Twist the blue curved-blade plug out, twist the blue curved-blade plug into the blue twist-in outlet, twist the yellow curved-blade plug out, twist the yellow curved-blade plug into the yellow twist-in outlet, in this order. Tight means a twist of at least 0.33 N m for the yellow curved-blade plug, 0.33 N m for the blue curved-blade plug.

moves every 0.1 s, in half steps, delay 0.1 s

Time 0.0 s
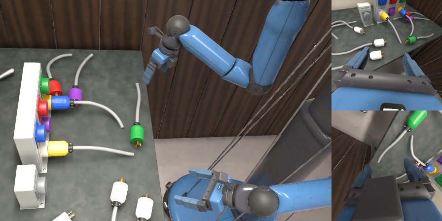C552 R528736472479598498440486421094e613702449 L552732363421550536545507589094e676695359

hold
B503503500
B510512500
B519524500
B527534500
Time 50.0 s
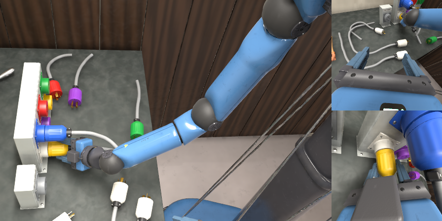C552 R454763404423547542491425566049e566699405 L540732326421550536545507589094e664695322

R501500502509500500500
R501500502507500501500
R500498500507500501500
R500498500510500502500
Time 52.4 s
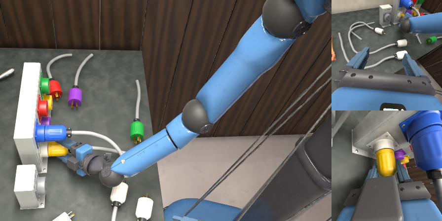C552 R454762404421530553494410542049e558695400 L540732326421550536545507589094e664695322

R500498500514500502500
R502498499512502501500
hold
hold
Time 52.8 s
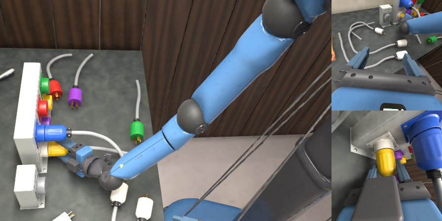C552 R454762405421525556495407535049e553693397 L540732326421550536545507589094e664695322

R502500499500500500510
R502500499500500500507
hold
hold
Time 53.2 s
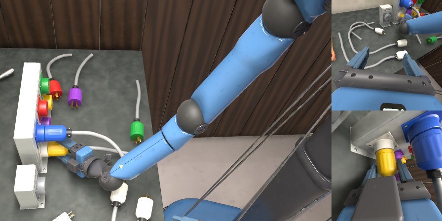C552 R454762404421525556495407535059e553693397 L540732326421550536545507589094e664695322

hold
R498500501486500498500
R500502500470500497500
R503502501463498495500
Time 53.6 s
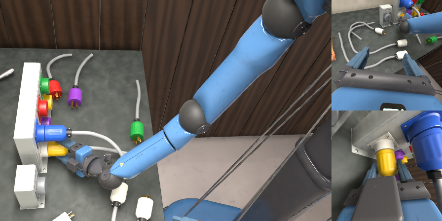C552 R453762404421530554494410542056e555694398 L540732326421550536545507589094e664695322

R502502499464498495500
R499500498469500495500
R499500498474500497500
R499502498484500499500
